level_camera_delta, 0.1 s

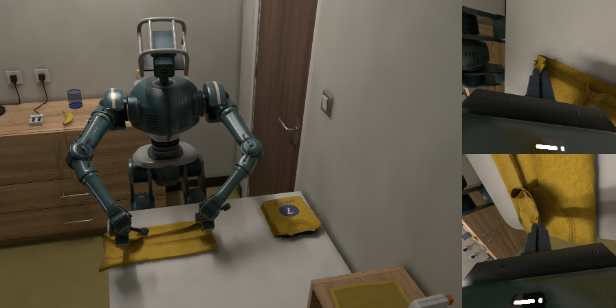R -376 1223 1390, -13 83 55, 12 56 -82, 2. L -75 1262 1554, -15 76 63, 19 65 -74, 3. Base. Camera 2077, 2 51 86, 100 -3 0

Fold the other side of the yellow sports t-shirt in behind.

R503521489499502501498 L501505497502500500499 B500500500
